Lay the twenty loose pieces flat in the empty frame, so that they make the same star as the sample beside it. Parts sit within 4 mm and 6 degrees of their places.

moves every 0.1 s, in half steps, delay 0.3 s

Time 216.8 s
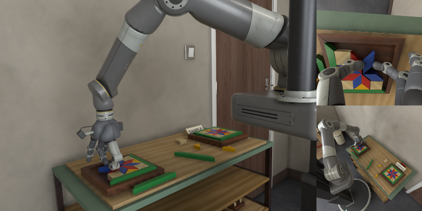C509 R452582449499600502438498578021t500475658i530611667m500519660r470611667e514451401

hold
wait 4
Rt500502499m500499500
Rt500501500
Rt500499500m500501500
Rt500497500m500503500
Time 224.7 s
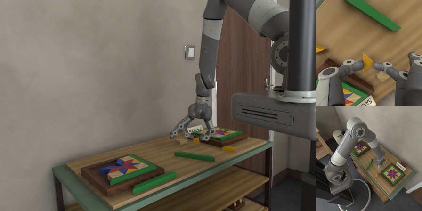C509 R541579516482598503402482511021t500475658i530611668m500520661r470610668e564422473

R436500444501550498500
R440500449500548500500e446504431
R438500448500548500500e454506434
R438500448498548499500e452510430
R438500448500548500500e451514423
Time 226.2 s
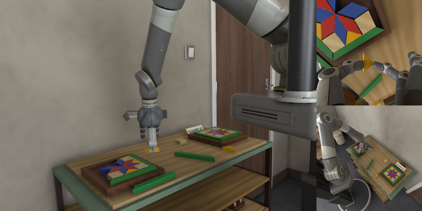C509 R488575472500599515496485599021t500475658i530611667m500520661r470610668e525432408

R414500430499568502500
R424502437499560502500
R437504447499550502500
R451508461499532502500
R465512473499514502500
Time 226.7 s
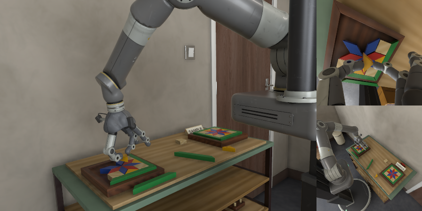C509 R464575452509599512559485580021t500475658i530611667m500520661r470610668e518452387

R482510484
hold
R500500500499500502500
hold
hold
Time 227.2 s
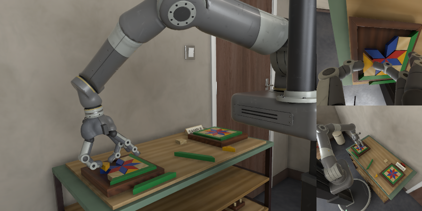C509 R452577441511599509577485562021t500475658i530611667m500520661r470610668e514462384

hold
hold
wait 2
R501502503501500498500
R500508504502500497500
R501512503502502497500
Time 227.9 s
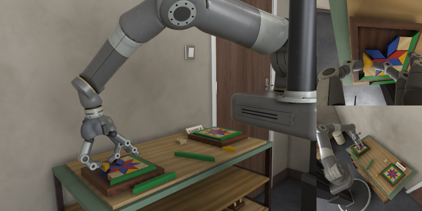C509 R452577441511599509578486562021t500475658i530611667m500520661r470610668e514462384

R502512501
R502510501
R500510500
R500510500
R500510500
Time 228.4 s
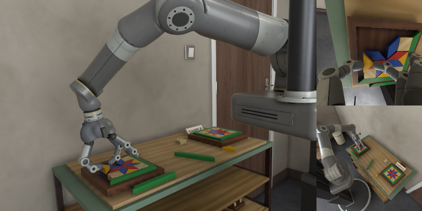C509 R452580442513599510578484561021t500475658i530611667m500520661r470610668e513465384

R501510498
R502508501
R503504502
R504502505
R504502505
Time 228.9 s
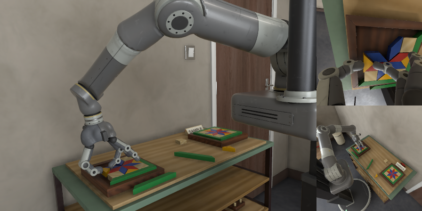C509 R452583442513599510578484561021t500475658i530611667m500520661r470610668e513466384

R505502503
hold
hold
hold
hold
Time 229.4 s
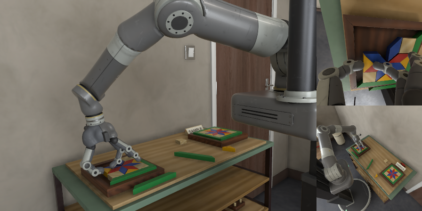C509 R453583443513599510578484561021t500475658i530611667m500519660r470610668e513466385

Rt500501499m500498499
R500500500t500501500m500499500
Rt500499500m500501500
Rt500497500m500503500
Rt500496500m500504500
Rt500495500i500501499m500506500r500501499
Rt500498500i500507495m500506500r500507495
Ri500510493m500504500r500511492
Ri500509493r500510492
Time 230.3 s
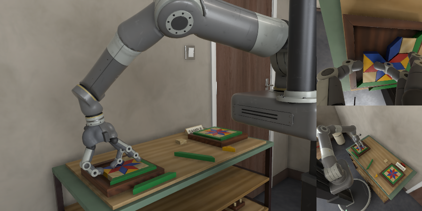C509 R453583443513599510578484561027t500472658i530611667m500522660r470610668e513466385

Ri500507494r500508494
Ri500505496
Rr500503498
R502494501e500502496
R507480507
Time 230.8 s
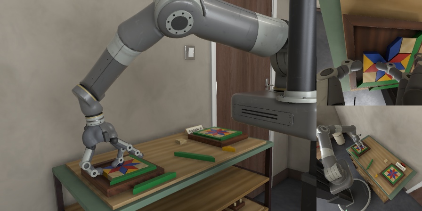C509 R453583443513599510578484561034t500470658i530622659m500527660r470623658e513466385

R515468518500498500500
R531470538497494501500r500501499
R549482558493488500500
R563494577488480500500
R570500588486474500500r500502498
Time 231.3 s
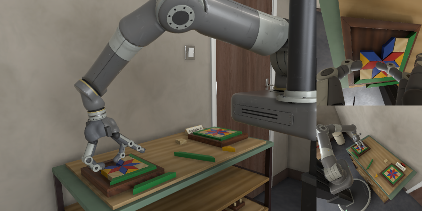C509 R455578445512599510577484562034t500470658i530624657m500527660r470624658e514464384

R574502590484470499500e498460586
R576502590484470499500e500468592
R576502590484470499500e502474595
R575498591485470498500
R574492593484470495500
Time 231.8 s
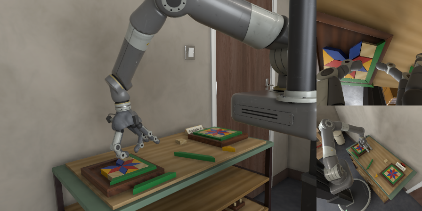C509 R473578468511599500561493579034t500470658i530624657m500527660r470623659e514451402

R574486590484470495500
R574484590484468495500
R575484588485468493500
R573484592486470492500
R572484589486470492500
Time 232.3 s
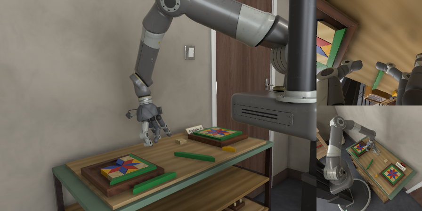C509 R494576492515598489535505594034t500470658i530624657m500527660r470623659e516445429

R574486590486468492500e517520572
R574486590487466490500
R572484589488468488500
R573484587490468489500
R573486587490466489500
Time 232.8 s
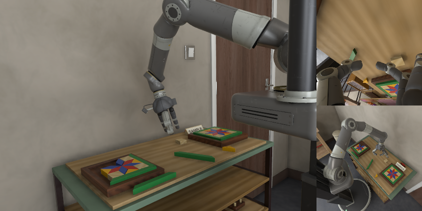C509 R515571517527595482505517598034t500470658i530624657m500527660r470623659e522447452

R573486587491466488500
R570486588491468488500
R570486588492466486500
R573486587492466486500e517536541
R574486586495466485500
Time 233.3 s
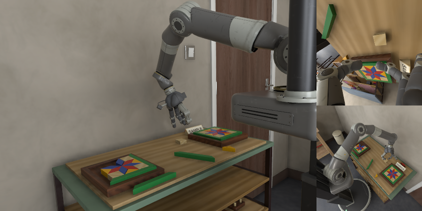C509 R536567542542589484477528593034t500470658i530624657m500527660r470623659e529454470

R573486587495464485500
R573486587495464485500
R572488585497466486500
R567488582498466487500
R561492573500470488500
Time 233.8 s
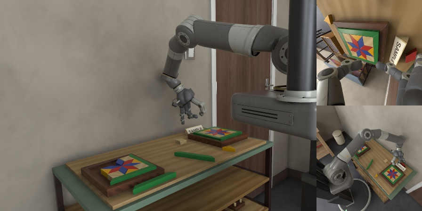C509 R556563567558582494452540578034t500470658i530624657m500527660r470623659e535463483

R549498561501478491500
R538512545501488494500
R525518532
R513512517
hold
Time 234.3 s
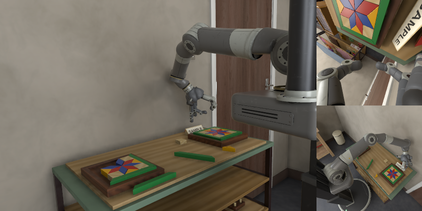C509 R573561587566575507439547563034t500470658i530624657m500527660r470623659e542470491

hold
hold
hold
R500504500
R501522498
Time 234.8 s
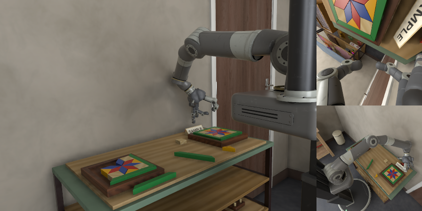C509 R576563590566575509438547563034t500470658i530624657m500527660r470623659e544473494

R501542498
R501548498
R499540497
R495522485
R488506474
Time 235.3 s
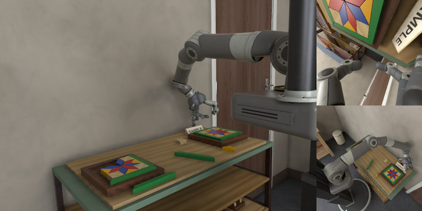C509 R576570590566575509438547563034t500470658i530624657m500527660r470623659e544476495

R482498468
R481498467
R477500469
R476500471e478492479
R475500473e479494480
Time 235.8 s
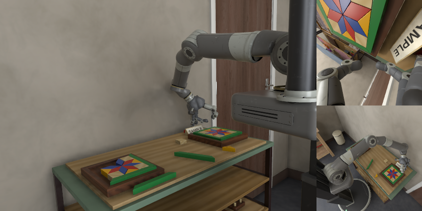C509 R573574584566575509438547563034t500470658i530624657m500527660r470623659e541476492

R474498474e480492478
R474500474
R471500475i500500499
R471500478
R476500483i500501499
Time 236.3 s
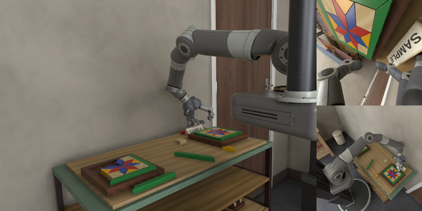C509 R566573576566575509438547563034t500470658i530624657m500527660r470623659e535473486

R487500490
hold
hold
hold
hold
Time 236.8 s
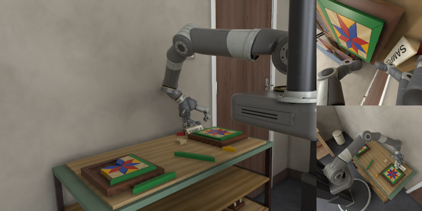C509 R560573572566575509438547563034t500470658i530625656m500527660r470623659e532471482

R488500488
R478498479499502502500
R474498474i500499501
R477500472500500500500
R477500469
R478500467
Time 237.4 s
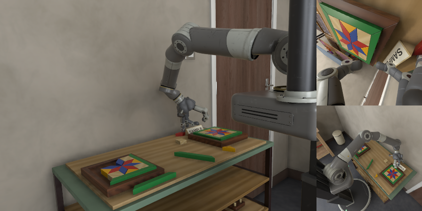C509 R557573569565575508438547564034t500470658i530625656m500527660r470623659e531471481

R481500467
R483500466
R486498466
R489500465
R491500466
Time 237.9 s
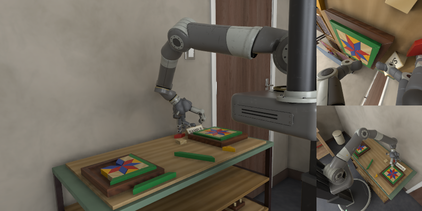C509 R551573560565575509438547563034t500470658i530624657m500527660r470623659e527467475

R495498471
R498490485
R501480498
R501470506
R501462503
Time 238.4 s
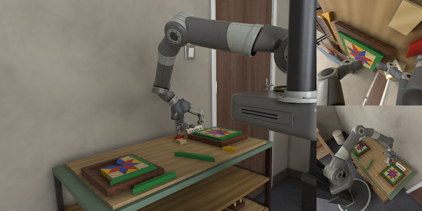C509 R548573551565575509438547563034t500470658i530624657m500527660r470623659e524463469

R500464500
R501472498
R502484501
hold
hold
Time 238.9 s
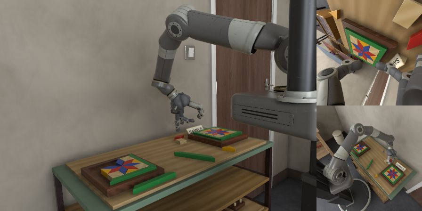C509 R549564552565575508438547563034t500470658i530624657m500527660r470623659e525458467

R500500500
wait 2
R498496499499510502500t500501500m500499500
R494492499500524504500
R496496500501538506500
R496504500502550508500
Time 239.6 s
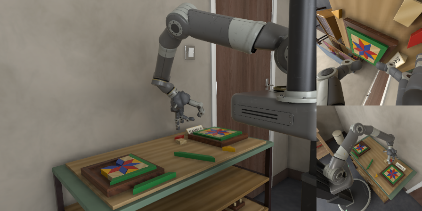C509 R548563552565575508439547564033t500470658i530624657m500527660r470623659e525457467

R496508502503562511500
R497510501504570512500
R497512501506574513500e536534553
R493512500509574512500e535524545
R489512503510574511500e538512538
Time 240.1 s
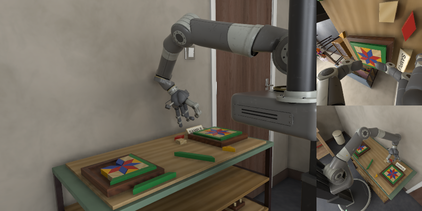C509 R547563551557580481470542586032t500471658i530624657m500526660r470623659e530463477

R490512505513576510500e533506534
R490512508513576510500e527498521
R489512507514574508500
R487512506514574504500
R486512503515574502500
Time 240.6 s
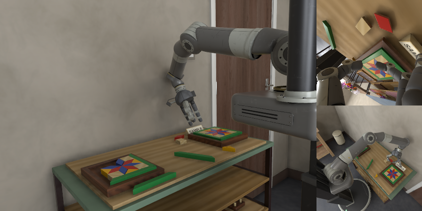C509 R544567551526587459532532589032t500471658i530624657m500526660r470623659e540469489

R485510505516574501500
R485508505514574500500e477482472
R486510503515574498500e466490467
R485512502515574495500
R482510503514574492500
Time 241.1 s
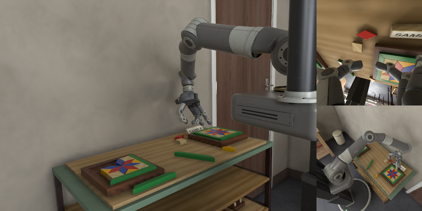C509 R539570553495593464584524549032t500471658i530624657m500526660r470623659e541465488

R483510504514574490500
R483510504510574487500
R481510505508574486500e448532447
R479512503508574486500e448542447
R479512503507572485500e453548450
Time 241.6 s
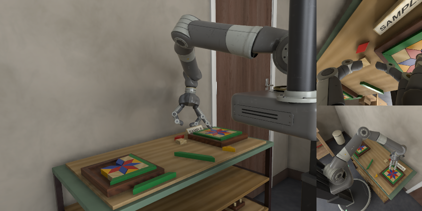C509 R534573554483597485598514484032t500471658i530624657m500526660r470623659e530464478

R481510505504572486500e462550458
R481510505501570487500e471556468
R482508506498562487500e482546480
R485506505499550490500e488540488
R488502504498538492500e494526494
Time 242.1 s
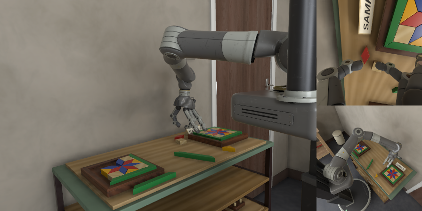C509 R529576556492600500565505424032t500471658i530624657m500526660r470623659e518476465

R488502504499526494500e498516499
R492500505499514497500e500508500
Re500504500
hold
R501500498
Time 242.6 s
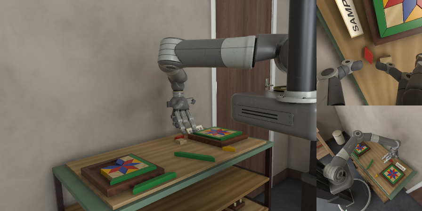C509 R525577557500600500531500405032t500471658i530624657m500526660r470623659e515485462

hold
hold
R500516500500498500500t500502500m500498500r500502498
R500532500t500501499i500498502m500497498r500501499
R500538500500498500500t500502500i500501500m500498500r500502498
R502538501t500501499i500499501m500498499r500501499
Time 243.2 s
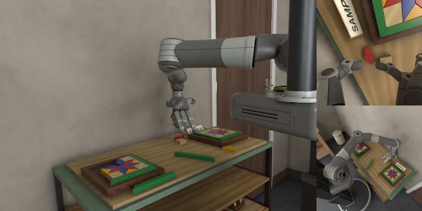C509 R525577557500600500531500405032t500471658i530624657m500526660r470623659e515486462

R502532501t500501501i500501499m500500501r500503497
R500526500502500501500t500501499i500499501m500498499r500502498
R501514498t500501500i500503497m500501500r500504496
Rr500505496
Ri500502498m500501501
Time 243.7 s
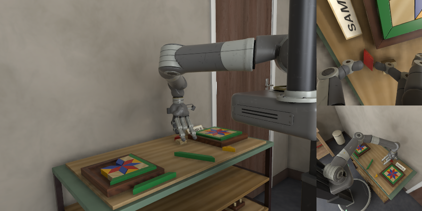C509 R525587558500600500532500405027t500473658i530623659m500524660r470621660e515491463

Ri500503497r500503497
hold
hold
Rt500505500i500502498m500495500
hold
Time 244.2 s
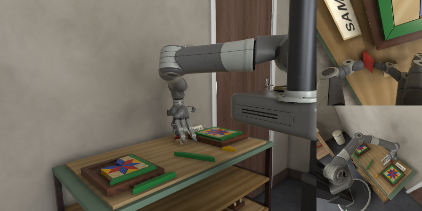C509 R525589557500600500532500405027t500474658i530622659m500524660r470625657e515492463

Rm500495500
Rt500499500m500499499
Rt500500499i500501499m500497498r500495504
Ri500499501r500493506
Rt500502499i500497502m500497499r500493506
Ri500498502r500493505
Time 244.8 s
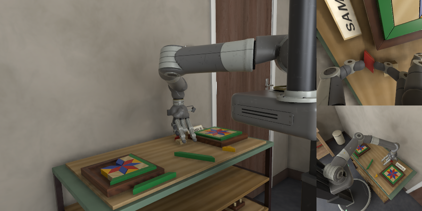C509 R525588557500600500532500405021t500476658i530621660m500521661r470625657e515492463

Ri500498502r500493505
Ri500496503r500494504
R500490500i500498501
R500470500
R496448495e495476490
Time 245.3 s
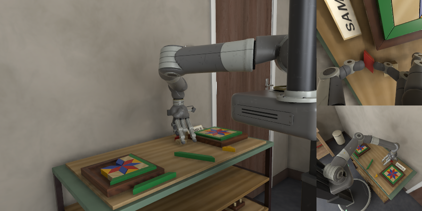C509 R525588557500600500532500405021t500476658i530619662m500520660r470615665e515492463

R491434485500498500500
R478444470500480500500
R468470457498452499500
R463490449498432499500
R463498449498424499500
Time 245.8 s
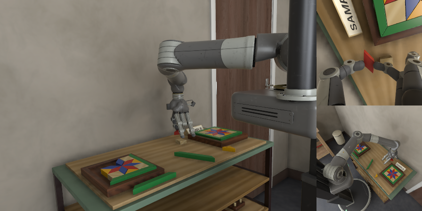C509 R524578556500600501533501405021t500476658i530611668m500520660r470611667e514486460

R463500449498422499500e492468460
R463500449500422500500
R464500447500422500500
R464498447498424499500
R465500450498424499500
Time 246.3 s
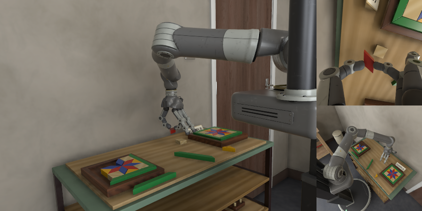C509 R514575541500600500586500448021t500476658i530611668m500520660r470611667e510473446

R465500450500422500500e502464466
R463498449500422500500e502468466
R464498447498424499500
R463500449498424499500
R465500450500422500500
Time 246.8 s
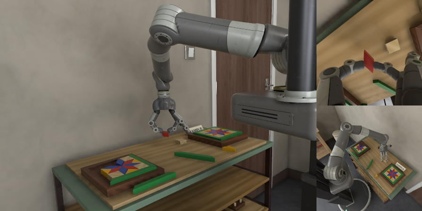C509 R505574529500600500599500514021t500476658i530611668m500520660r470611667e510464439

R464500447500422500500
R464498447500424500500e509470477
R463498449500424500500e510472480
R463500449498422499500e512472484
R465500450498422499500e513472487
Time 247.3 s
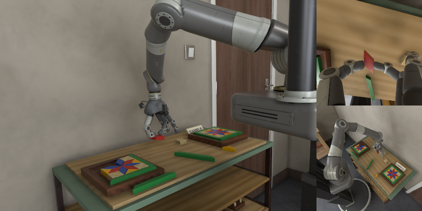C509 R494574513500600501557499582021t500476658i530611668m500520660r470611667e513452430

R465500450499424502500e514472490
R466500448499424502500e514474490
R466498448500422500500
R463498449500422500500
R462500451500424500500
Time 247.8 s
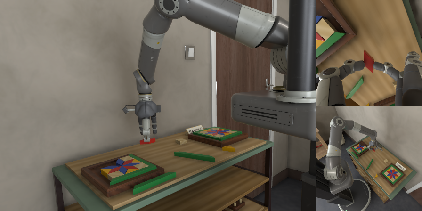C509 R484574500500600500492500600021t500476658i530611668m500520660r470611667e516446427

R465500450500424500500
R465500450500424500500e508486495
R466500448500422500500e506490494
R464498447499422502500e506490499
R463498449499424502500
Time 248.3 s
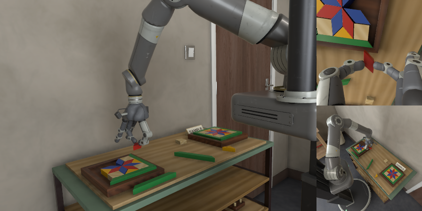C509 R474574486499600501426499567021t500476658i530611668m500520660r470611667e519440426

R465500450500424500500
R465500450500424500500
R464500452500424500500
R467500454500430500500
R471502459499440502500
